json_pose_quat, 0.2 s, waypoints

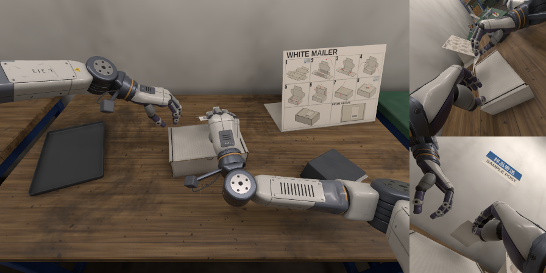R 573 -19 177, 91 16 -39, 38 9 92, 0, tips 15 42 124, 20 54 125, 5 52 125, -13 47 121, -28 50 109. L 597 112 147, 8 -23 -97, -19 95 -24, 22, tips 15 -28 125, 21 -65 126, 4 -65 125, -13 -66 121, -27 -68 110. Base. Head 0 45. Camera 131 0 547, 71 0 -71, 0 -100 0
{"right": {"position": [0.573, -0.019, 0.177], "rotation": [0.359, 0.529, 0.644, 0.421], "gripper": 0.000, "thumb": [0.015, 0.042, 0.124], "index": [0.020, 0.054, 0.125], "middle": [0.005, 0.052, 0.125], "ring": [-0.013, 0.047, 0.121], "little": [-0.028, 0.050, 0.109]}, "left": {"position": [0.597, 0.112, 0.147], "rotation": [0.027, -0.099, 0.987, -0.120], "gripper": 0.022, "thumb": [0.015, -0.028, 0.125], "index": [0.021, -0.065, 0.126], "middle": [0.004, -0.065, 0.125], "ring": [-0.013, -0.066, 0.121], "little": [-0.027, -0.068, 0.110]}, "base": [0.000, 0.000, 0.000], "head": [0.000, 0.785]}

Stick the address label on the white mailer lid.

{"right": {"position": [0.569, -0.020, 0.149], "rotation": [0.358, 0.528, 0.645, 0.421], "thumb": [0.016, 0.054, 0.120], "index": [0.020, 0.047, 0.122], "middle": [0.005, 0.045, 0.122]}, "left": {"position": [0.598, 0.110, 0.147], "rotation": [0.027, -0.101, 0.987, -0.123], "thumb": [0.016, -0.028, 0.124], "index": [0.021, -0.066, 0.125], "middle": [0.004, -0.066, 0.125], "little": [-0.027, -0.069, 0.110]}}
